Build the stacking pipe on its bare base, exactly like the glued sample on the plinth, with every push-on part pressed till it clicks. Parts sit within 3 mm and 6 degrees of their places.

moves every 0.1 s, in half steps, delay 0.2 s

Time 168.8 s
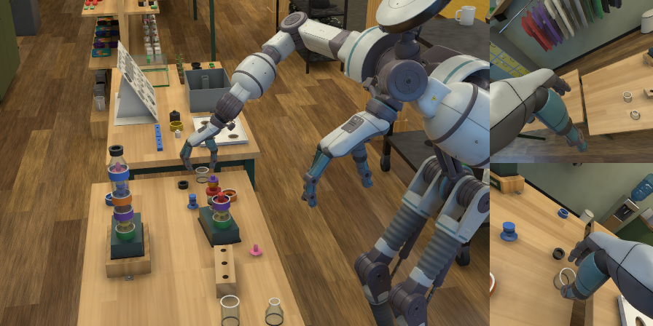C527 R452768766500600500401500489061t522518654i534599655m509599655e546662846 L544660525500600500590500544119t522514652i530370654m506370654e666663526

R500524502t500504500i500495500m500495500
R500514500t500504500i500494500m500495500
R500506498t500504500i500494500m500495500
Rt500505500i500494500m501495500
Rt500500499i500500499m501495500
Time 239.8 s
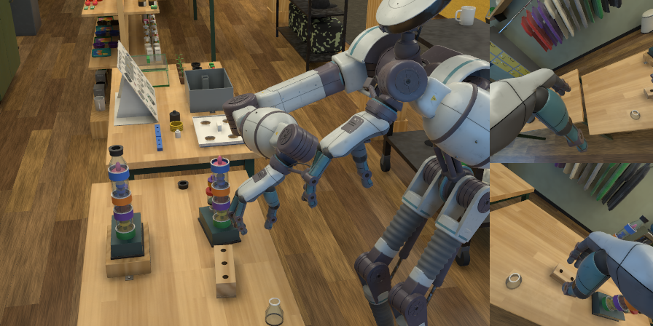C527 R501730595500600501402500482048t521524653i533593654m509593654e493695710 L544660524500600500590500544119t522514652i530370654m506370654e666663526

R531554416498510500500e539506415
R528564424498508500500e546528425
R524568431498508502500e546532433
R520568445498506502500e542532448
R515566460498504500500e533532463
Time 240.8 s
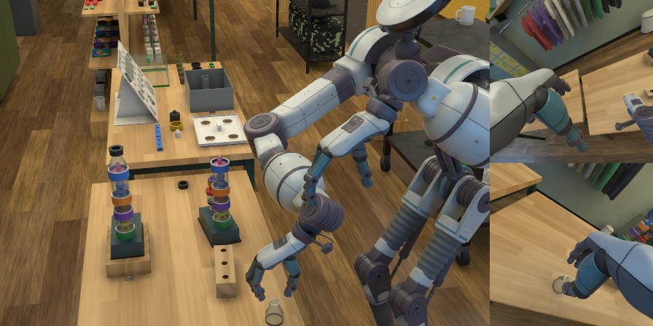C527 R512760565500600500400500496048t521524653i533593654m509593654e510699676 L543660524500600500590500544119t522514652i530370654m506370654e666663526

hold
hold
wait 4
R503504507t500505500i500497500m500497500
R505510515t500506500i500495500m500495500
R505518519t500506500
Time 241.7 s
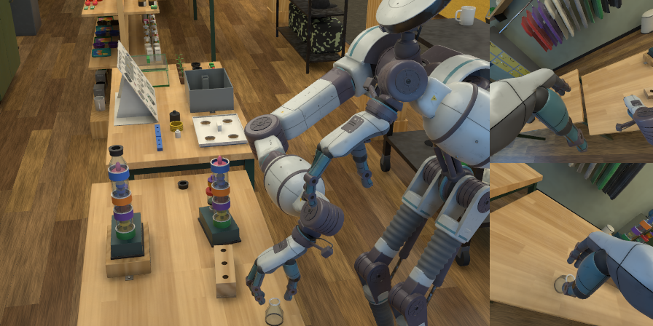C527 R512762564500600500400500495048t521524653i533593654m509593654e510701677 L543660525500600500590500544119t522514652i530370654m506370654e666663526

R503524517t500505500i500496500m500496500
R502528511t500504500i500496500m500496500
R501528504t500504500i500496500m500496500
R500522500t500504500i500496500m500496500e502504498
R500516500t500504500i500496500m500496500
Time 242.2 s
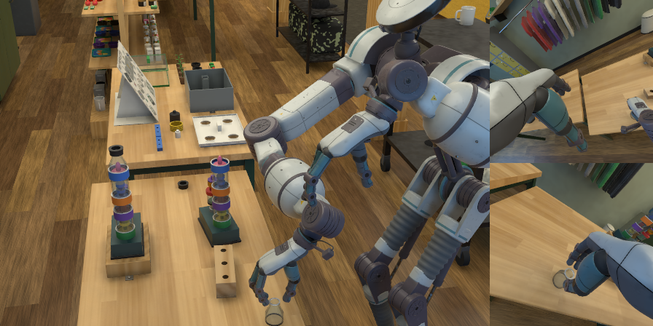C527 R513766568500600500400500495034t521532653i533586654m509586654e510704680 L543660525500600500590500544119t522514652i530370654m506370654e666663526

Rt500504500i500496500m500496500
R500502500t500504500i500495500m500496500
R500500500t500501500i501500500m500495500
Rt500502499i500499500m500499500
Rt501507498i499498499m500499499
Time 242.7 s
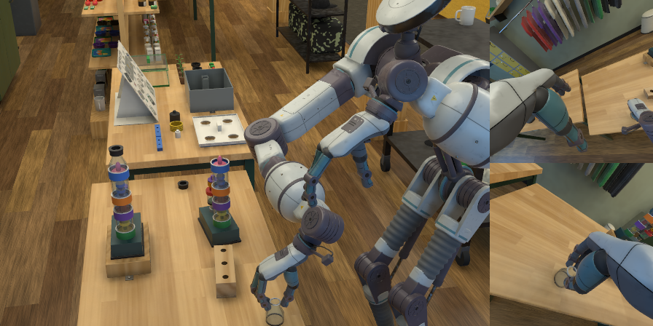C527 R513770568500600500400500495024t521536654i534581655m509581654e510705680 L543660525500600500590500544119t522514652i530370654m506370654e666663526

Rt501510498i499496499m500498499
Rt500507498i500497499m500498499
Rt500507498m500497499
Ri499496499
R500494500t501508498m500496498
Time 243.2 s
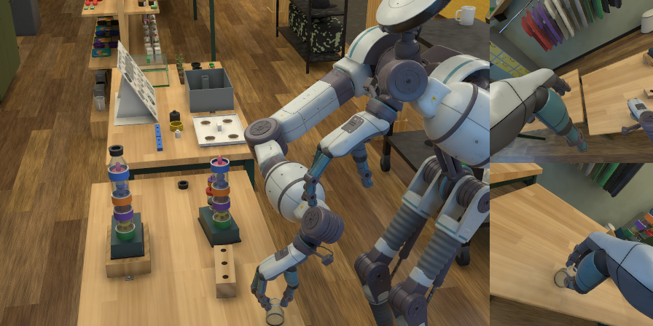C527 R513770568500600500400500495022t522538653i534580655m509580654e510705680 L544660525500600500590500544119t522514652i530370654m506370654e666663526

R500484500
R499466504
R497452508500498500500
R493436519e475468516
R487426530500496500500e467460527
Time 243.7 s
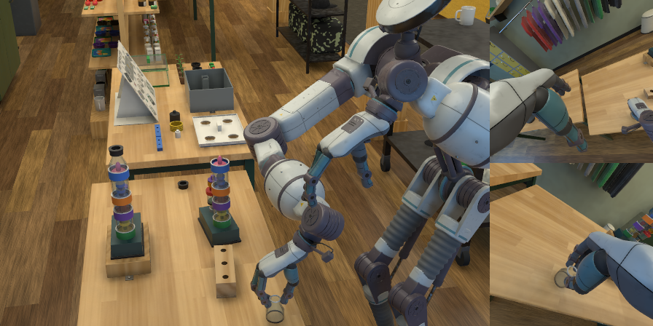C527 R513767569500600500400500495022t522538653i533580654m509580654e509704680 L543661524500600500590500544119t522514652i530370654m506370654e666663526

R482420546500494500500t500508498i500495499m500496499e460460544
R478418559502492500500t500510498e456460555
R474424569502492498500t500511498i500494499m500495499e456462567
R469428572502490498500e457464574
R469432576500490498500t501510497e454442579
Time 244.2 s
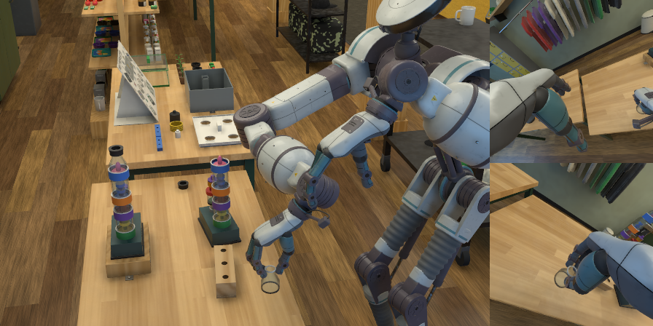C527 R510747578499600499400499491022t521538653i534580654m509580654e500695689 L544661524500600500590500544119t522514652i530370654m506370654e666663526

R468436580500490498500e455428585
R465436581502490500500e462434589
R467442584502490498500e470456592
R467444586502490498500e475466597
R465444585502490498500e480468600
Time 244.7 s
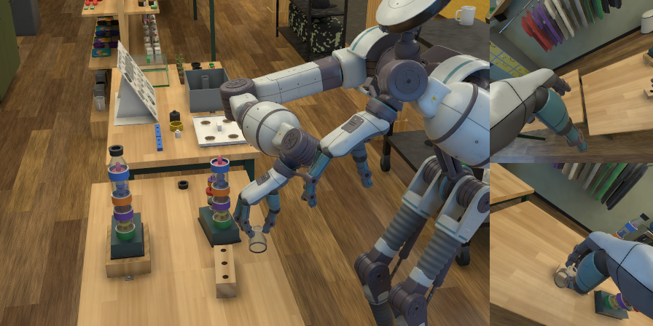C527 R501729599499600499402499482021t521538653i534580655m509580654e489680711 L543660524500600500590500544119t522514652i530370654m506370654e666663526

R465442585500490500500e486466601
R467444586500488498500e490468604
R467444584502488498500e495470601
R467444584502490498500e501470600
R467444584500490500500e507470601
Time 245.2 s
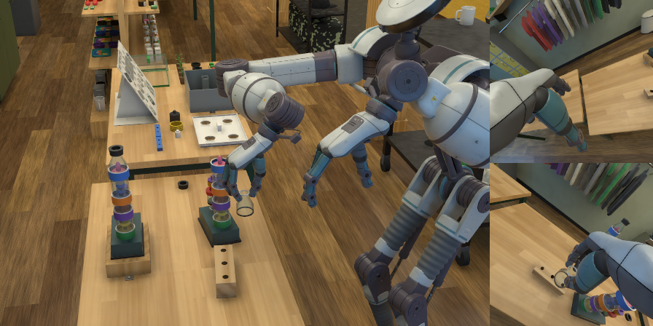C527 R493714621500600499404500472021t521538653i534580655m509580654e484671738 L543661525500600500590500544119t522514652i530370654m506370654e666663526

R465444585500490500500e512472604
R467444586502490498500e517474602
R467442584500490498500e522474597
R467448582500490498500e525480592
R468450578500490500500t502510497m499494497e528482586
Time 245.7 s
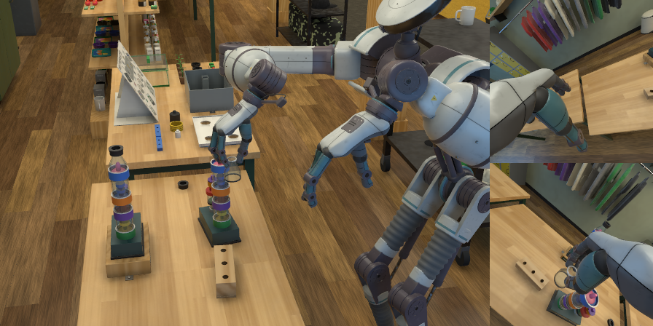C527 R484699644500600500407500462021t521538653i534580655m509580654e486664765 L543660525500600500590500544119t522514652i530370654m506370654e666663526

R472456570500490500500e528492574
R477470561500492500500e525504563
R481488550502494498500
R485500538502496498500
R490510521500498500500t501510498m500496499
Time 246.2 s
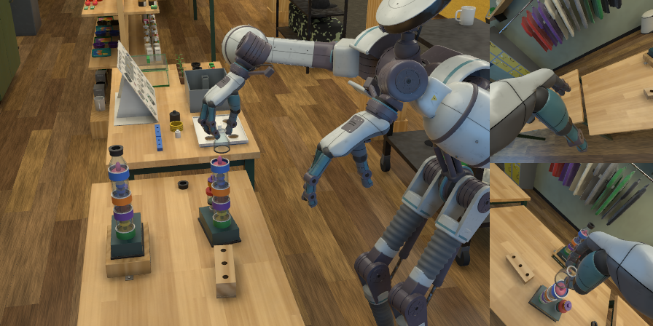C527 R477687664500600499411499454021t522538653i534580655m508579654e493661788 L544660525500600500590500544119t522514652i530370654m506370654e666663526

R495512507
R500508502
hold
hold
hold
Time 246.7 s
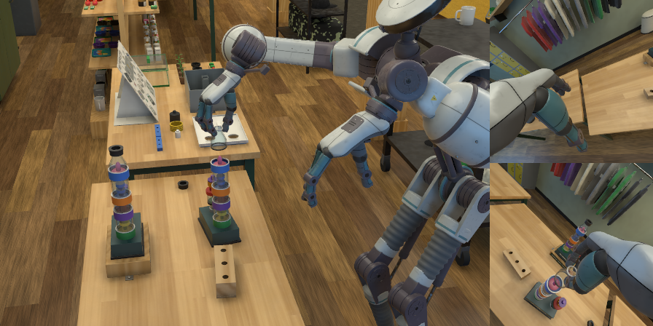C527 R474688669500600500412500452021t522538653i534580655m508579654e496662794 L543660525500600500590500544119t522514652i530370654m506370654e666663526

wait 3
R500510500498498500500
R500520500
R500532500496500499500
R500536500
R502536500
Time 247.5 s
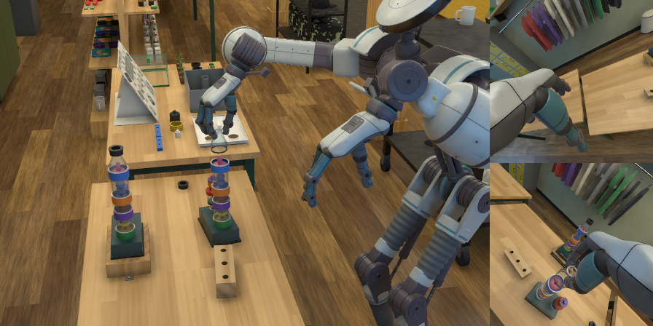C527 R475691669500600499412500452021t522538653i534580655m508579654e496664794 L544660525500600500590500544119t522514652i530370654m506370654e666663526

R502532500498500500500
R500526500
R500520500
R500514500e502498502
R500514500
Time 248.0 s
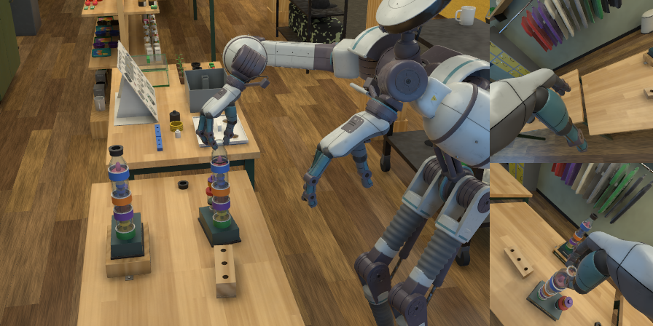C527 R475700669501600497412499452021t522538653i534580655m508579654e498668797 L544660525500600500590500544119t522514652i530370654m506370654e666663526

R500512500i498494498
R500512500
hold
R500502500
hold
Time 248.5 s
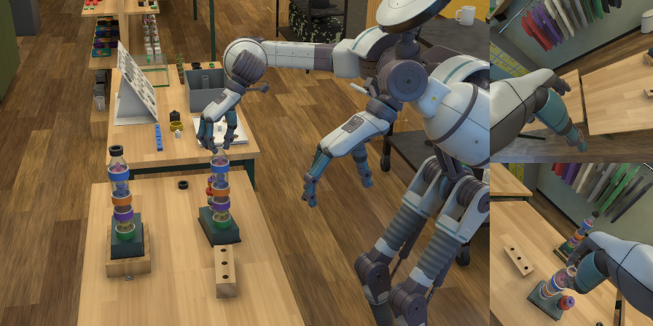C527 R475703669501600497412499452021t522538653i533580654m508579654e498669797 L544660525500600500590500544119t522514652i530370654m506370654e666663526

hold
Rt501514496i499492498m500494498
Rt502524492i499487496m500490496
R500504500t503530489i498484495m500487495
R500506500t503530489m500487494
R500514500t503530489m499486494
R500524500
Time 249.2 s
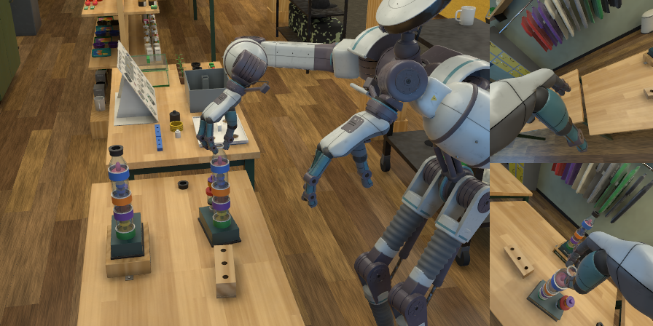C527 R475703669500600497412499452020t522539653i534579654m509579654e498669797 L544660525500600500590500544119t522514652i530370654m506370654e666663526

R500534500
R500542500t504531488
R500542500503500496500
R498540502
hold
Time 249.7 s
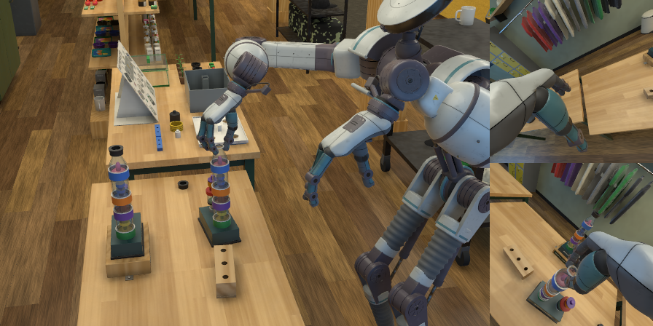C527 R475704669499600496412497452019t521539653i534579654m508578652e498670798 L544660525500600500590500544119t522514652i530370654m506370654e666663526

hold
R498530500t503524492i498489496m500490497
R498522500t501508498i499496499m500496499
R498516500t500499500i500501500m500501500
R498510500
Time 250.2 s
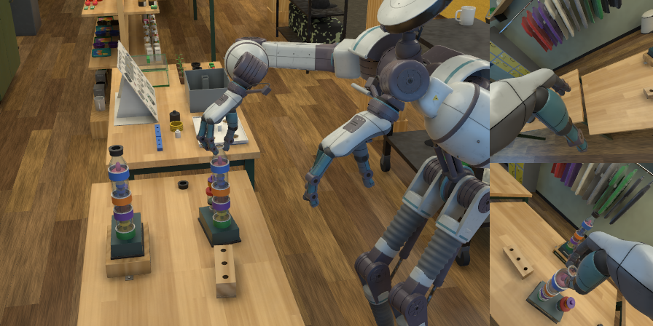C527 R475704669499600496412497452020t521538653i533579654m508578652e498670798 L544660525500600500590500544119t522514652i530370654m506370654e666663526

R500506500i500501500
Rt500500499i500501500m500502501
R500498500t500498500i500503500m500504501
R500494500t500492500i500507500m500509501
R500488500t501487500i500511500m501512501
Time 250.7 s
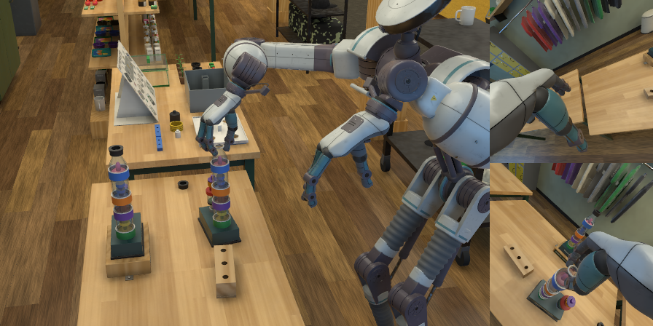C527 R475705669501600497412499452025t521536652i534581654m508580652e498670797 L544660525500600500590500544119t522514652i530370654m506370654e666663526

R500482500t501487500i500512500m501514501
R500468500t501488500i500511500m501513501e497480495
R500456502i500508501
R496454510
R490464521500502500500i500502500m500500501
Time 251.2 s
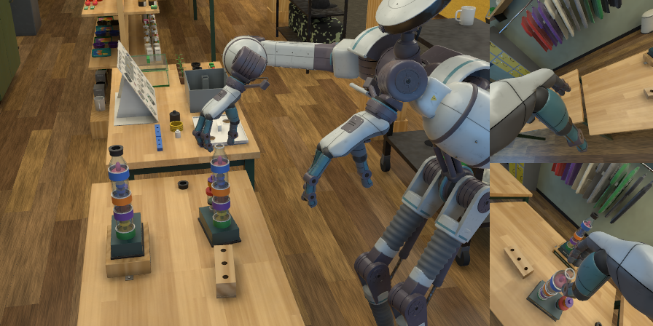C527 R475699669501600497412499452057t521520653i534596654m509598654e498668797 L543660525500600500590500544119t522514652i530370654m506370654e666663526

R482484535500506500500m500499500
R475508550502508498500
R471532562502508498500t500500501
R465546571500510500500e542508562
R465560575500510500500e547508567
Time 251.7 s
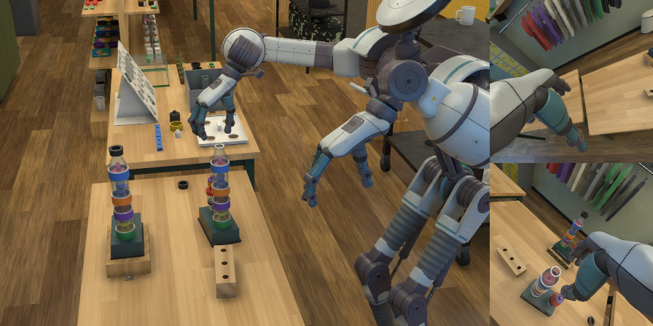C527 R470694678501600498410500456062t522517653i534599654m509599654e500665802 L544660524500600500590500544119t522514652i530370654m506370654e666663526

R462566577500510500500e549510565
R464570577500510500500e549512557
R462568577502510502500e548508553
R465570575502510500500e544506548
R463570575500510500500e545504546
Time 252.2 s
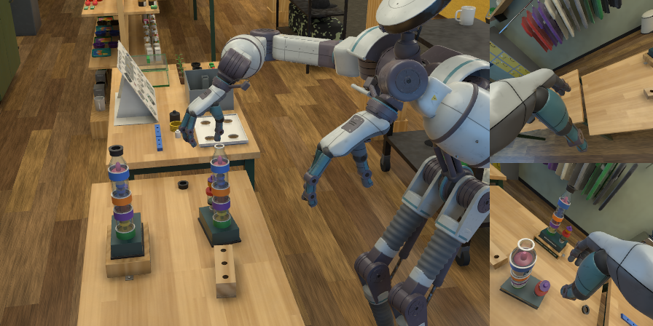C527 R461711698501600498407500464062t522517654i534599654m509599654e513668818 L544660525500600500590500544119t522514652i530370654m506370654e666663526

R463568575500512502500e542502540
R464568577502512502500
R464570577502510500500
R465570575500510500500
R463568575500510500500
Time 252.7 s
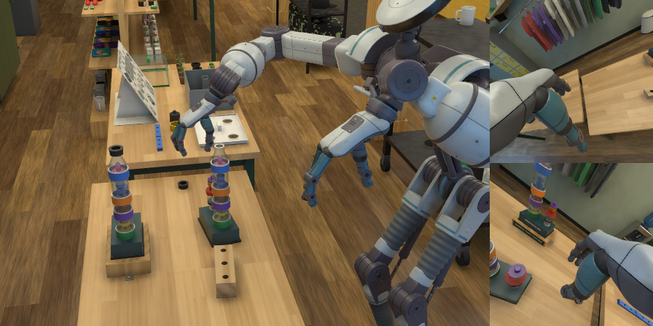C527 R451729718500600499404500474062t522517654i534599654m509599654e524669830 L544660525500600500590500544119t522514652i530370654m506370654e666663526

R463568575502510500500
R465570575502510500500
R467572573500510502500
R468574569500510502500
R471576562502510500500
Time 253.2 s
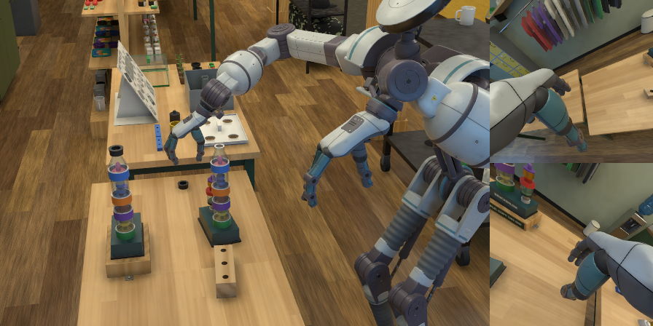C527 R441748738501600500402501482062t522517654i534599654m509599654e531670835 L544660525500600500590500544119t522514652i530370654m506370654e666663526

R475576548502508500500
R482570535
R488558524500502502500
R493546515500502502500e491506492
R499532506
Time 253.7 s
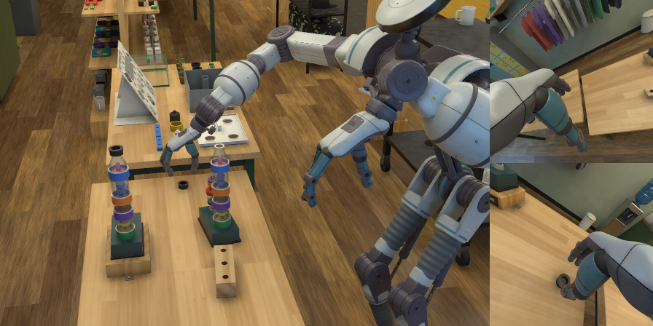C527 R435767752501600500401501489062t522517654i534599654m509599654e532672836 L543660525500600500590500544119t522514652i530370654m506370654e666663526

R498518502
R500510500
hold
hold
hold
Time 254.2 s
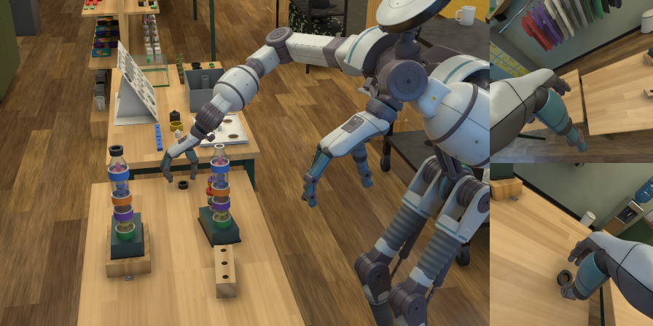C527 R434773753500600500401500489062t522517654i534599654m509599654e531674835 L543660525500600500590500544119t522514652i530370654m506370654e666663526

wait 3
R502504500t500503499i500497500m500497500
R504508501t500505499i500495500m500495500
R506512499t500505500i500495500
R504516499t500504500i500495500m500495500
R502518500t500503500i500495500m500495500
R500518500t500503500i500495500
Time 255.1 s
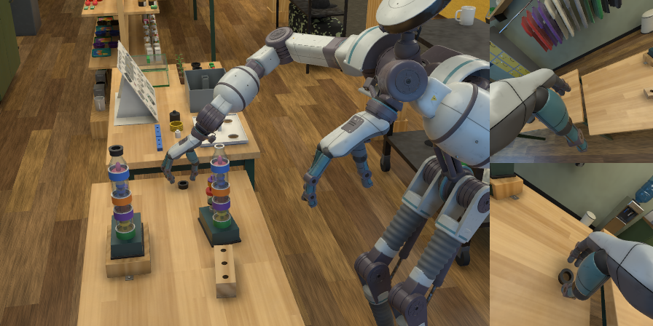C527 R435775753500600500401500489054t522521653i534595654m509595654e531674835 L543660525500600500590500544119t522514652i530370654m506370654e666663526

R500514500t500503500i500495500m500496500
R500510500t500503500i500495500m500496500
Rt499504500i500496500m500496500
R500502500t499504500i500496500m500496500
Rt500504500i500496500m500496500
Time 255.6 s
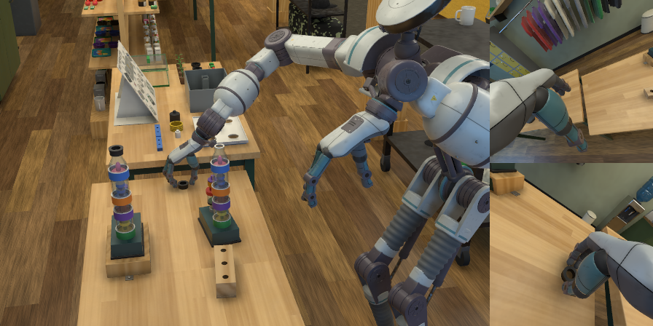C527 R435779753500600500401500489042t522526653i534587654m509589654e530676834 L543660525500600500590500544119t522514652i530370654m506370654e666663526

Rt500499500i500495500m500496500
Rt500501500i500499500m500501500
Rt501511498i499497499m500497499
Rt502522495i499493498m500493497
Rt502526493i498488497m499489496
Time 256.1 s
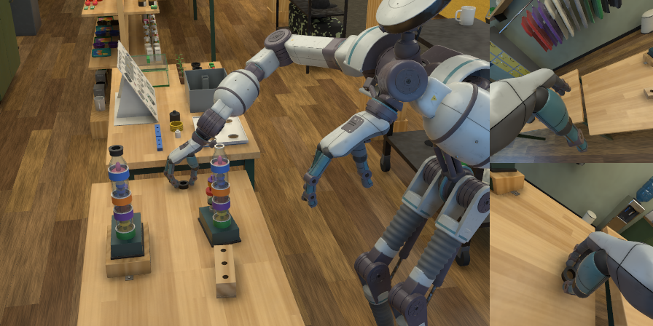C527 R435779753500600500401500489037t521527653i534583655m509584654e530676834 L544660525500600500590500544119t522514652i530370654m506370654e666663526

Rm499488496
R500492500t502524494i498486496m499487496
R500480500
R502462498m500488496
R503446494t501524493
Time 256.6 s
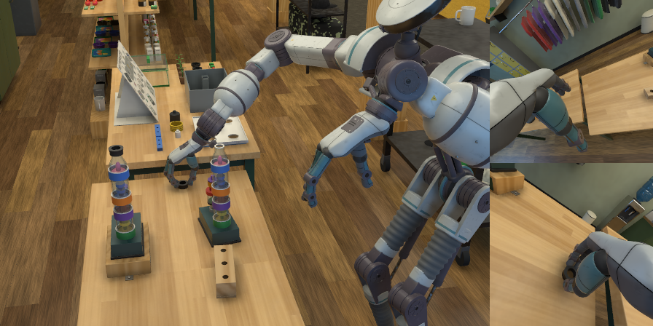C527 R435778753500600500401500489032t522531653i533583655m508584654e530676834 L543660525500600500590500544119t522514652i530370654m506370654e666663526

R507428485
R510412475500498500500
R516402464500494500500
R522402455500492498500
R525406448500492498500
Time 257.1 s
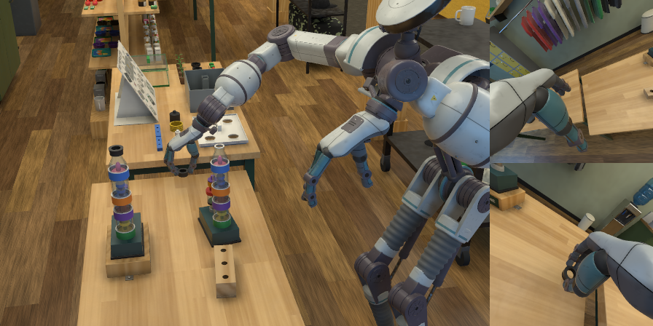C527 R436762750499600500401499489032t522531653i533583654m508583654e533671837 L543660525500600500590500544119t522514652i530370654m506370654e666663526

R527408440500492498500
R528412434500492500500
R530416430500492500500e476488484
R533422427500490498500e471492479
R536418423500488498500
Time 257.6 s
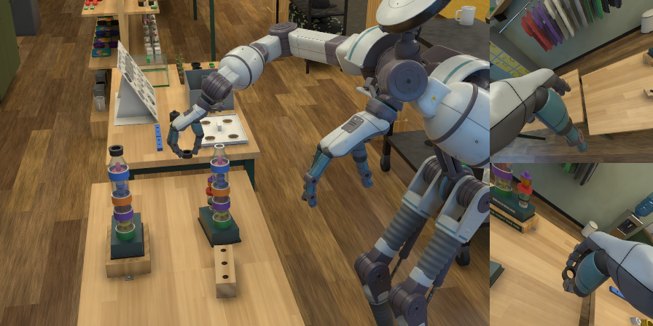C527 R442740737500600500402500482032t522531653i533583654m508583654e532668836 L544660525500600500590500544119t522514652i530370654m506370654e666663526

R536424421500488498500
R536430421500490500500
R536430419500490500500
R538430419500490500500e451494453
R537430417500488498500e448490448
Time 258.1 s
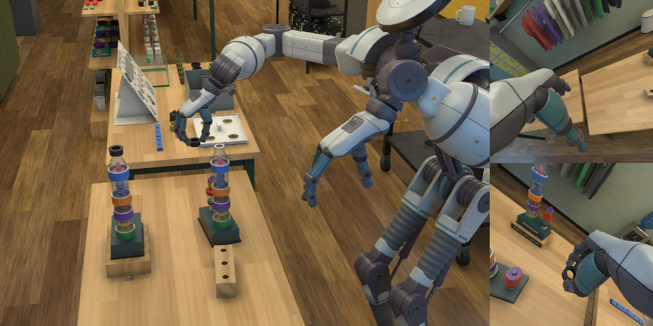C527 R452717716500600500404500472032t522531653i533583654m508583654e523667829 L544660525500600500590500544119t522514652i530370654m506370654e666663526

R539432417500488498500e448490446
R539432417500488500500t500524493e446490436
R538434419500490500500e447486432
R536434419500490498500
R534436423500490500500
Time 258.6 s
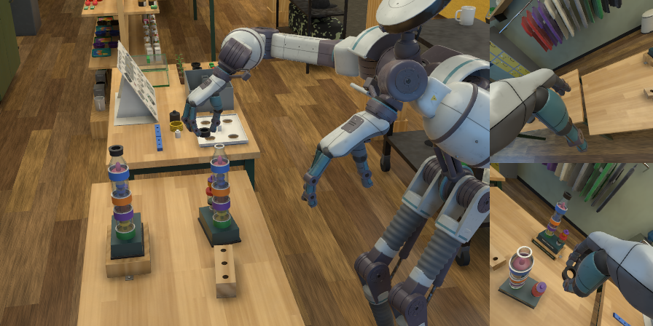C527 R463698694500600500407500462032t522531653i533583654m508583654e510665815 L543661525500600500590500544119t522514652i530370654m506370654e666663526

R532446431500490500500
R529458438500492500500
R525474450498492500500e476486453
R519492461e483490467
R510504477500496500500
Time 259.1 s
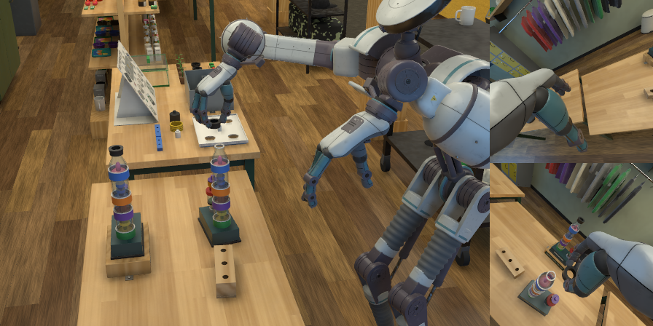C527 R472683674500600500411500455032t521531653i533583654m508583654e498661797 L543661524500600500590500544119t522514652i530370654m506370654e666663526

R506512489
hold
R500504500
hold
hold
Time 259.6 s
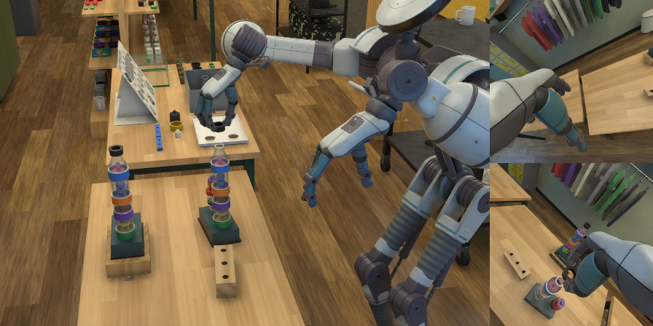C527 R475684668500600500412500452032t521531653i533583654m508583654e495661792 L543660525500600500590500544119t522514652i530370654m506370654e666663526

hold
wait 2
R500512500500500498500
R500522502
R498532502500500498500
R498536500500500498500
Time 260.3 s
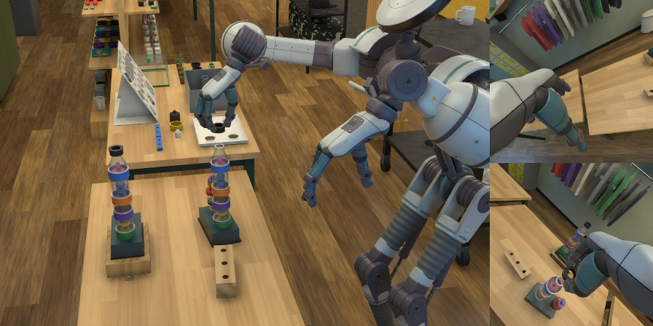C527 R475685668501600500412501452032t521531653i533583654m508583654e495661792 L544660525500600500590500544119t522514652i530370654m506370654e666663526

R500538500
R500534500500500498500
R500526500
R500520500
R500514500
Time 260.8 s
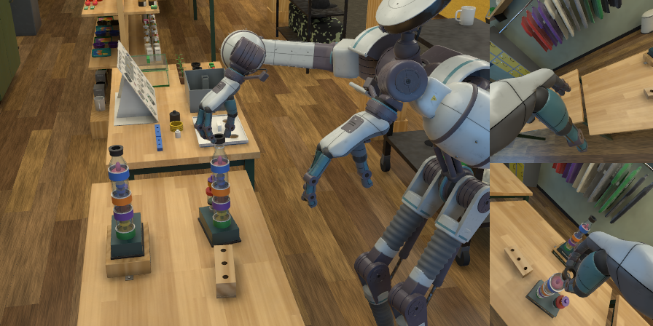C527 R474694668502600501412502452032t521531653i533583654m508583654e496666793 L543660525500600500590500544119t522514652i530370654m506370654e666663526

R500512500
R500512500
R500510500
R500510500
hold
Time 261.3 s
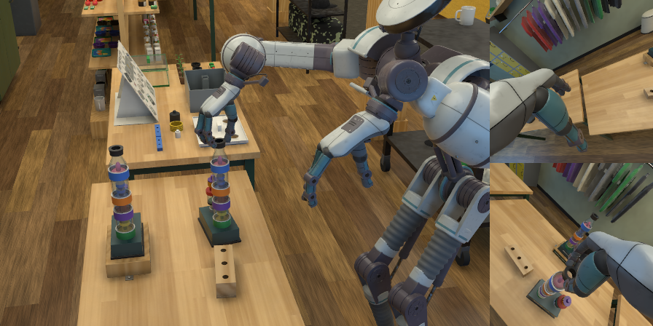C527 R475697668502600501412502452032t521531653i533583654m508583654e496667793 L544660525500600500590500544119t522514652i530370654m506370654e666663526

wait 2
R500504500t500512498i499494499m500494499
R500500500t501500500i500500501m500499500e500492500
Rt500499500i500501500m500501500
hold
Rt500500499i500501499m500501499
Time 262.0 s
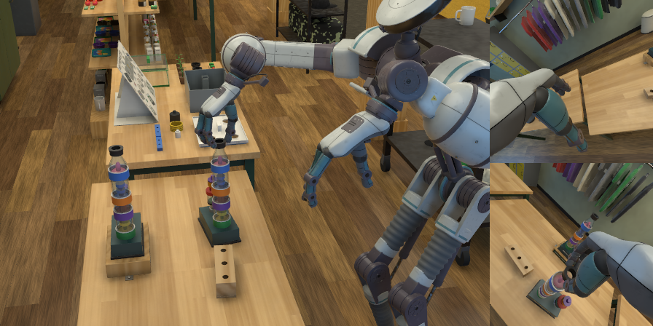C527 R475697668502600501412502452034t521529653i533584655m508584654e496667793 L544660525500600500590500544119t522514652i530370654m506370654e666663526

Ri500501500m500501500
R500494502t500496500i500506500m500506500
R500490500t500492500i500509500m500509500
R500484500t500493501m500507500
R500482500t501497500
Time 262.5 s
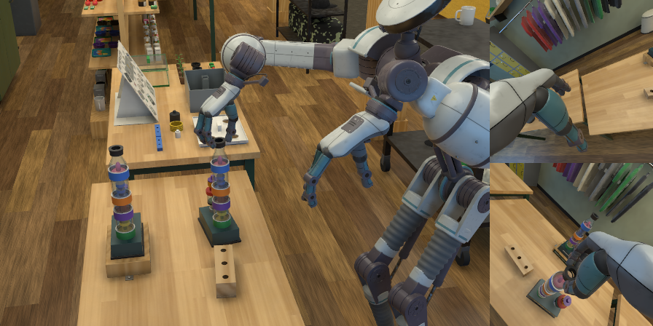C527 R475697669502600501412502452041t521527652i534588654m508588654e496667794 L543660525500600500590500544119t522514652i530370654m506370654e666663526

R500482500t501500501
R500488500
R500494500
Rm501501501
hold
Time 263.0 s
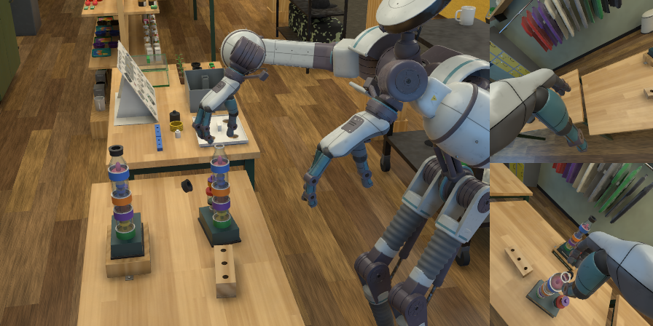C527 R475693669502600501412502452051t521522653i534594654m508593654e496665793 L544660525500600500590500544119t522514652i530370654m506370654e666663526

hold
hold
R502494502498500502500t500504500i500498501m500496500
R505488505493500503500t500506500i500496501m500494500
Ri500496500
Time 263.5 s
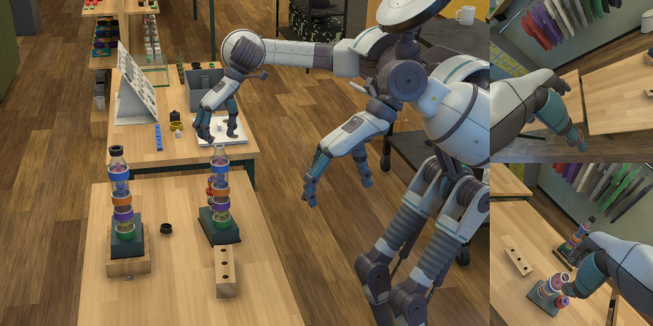C527 R475693668502600501412502452051t521523654i534594654m509594655e496665793 L543660525500600500590500544119t522514652i530370654m506370654e666663526

Rt500505500i500494500m500494500
R500500500t500504500i500494500m500494500
Rt500505500i500495500m500494500
Rt500505500i500494500m500494500
Rt500505500i500494500m500494500
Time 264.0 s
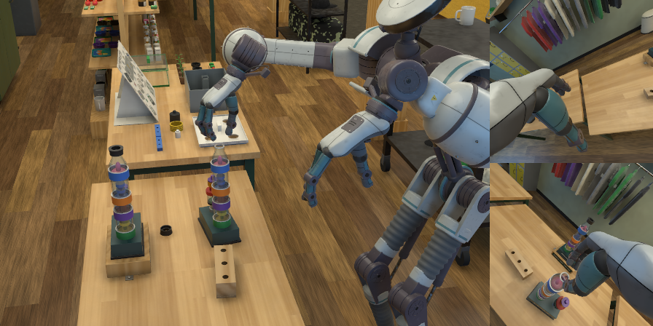C527 R475691669501600498412500452035t522530654i534586655m509585655e497665795 L544660525500600500590500544119t522514652i530370654m506370654e666663526

Rt500505500i500494500m500494500
Rt500505500i500494500m500494500
Rt500505500i500494500m500494500
Rt500505500i500494500m500494500
Rt499506500i500493500m500494500
